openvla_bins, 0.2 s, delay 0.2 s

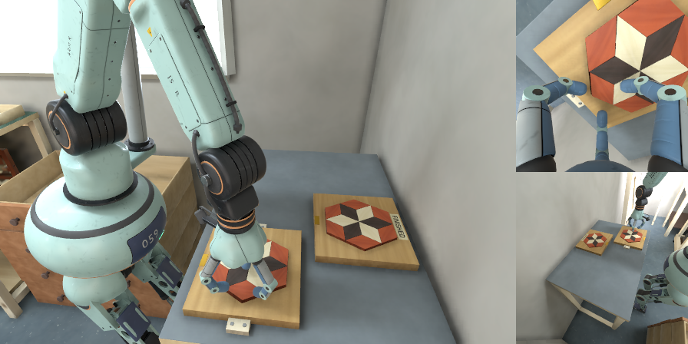R -29 204 550, 3 84 54, 93 -22 28, 54, tips 0 -32 136, 32 19 138, -31 18 137. Base. Camera 509, -2 -85 -53

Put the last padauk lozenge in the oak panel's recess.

125 94 130 128 128 128 143 128 128 128 128 128 128 128 128 128 128 128 128
